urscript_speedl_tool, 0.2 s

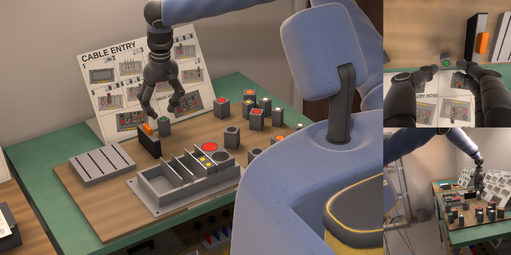R -160 986 1709, -8 100 2, -91 -6 -42, 38, tips 0 -31 177, 15 29 178, -15 29 178. Camera 1972, -3 53 85, 100 7 0

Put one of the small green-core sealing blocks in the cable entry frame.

speedl(in_tool([0.002, -0.003, 0.021, 0.00, 0.00, 0.00]), a=5)
rq_move(190)
set_thumb([0.000, 0.000, 0.000])
set_index([0.000, 0.000, 0.000])
set_middle([0.000, 0.000, 0.000])
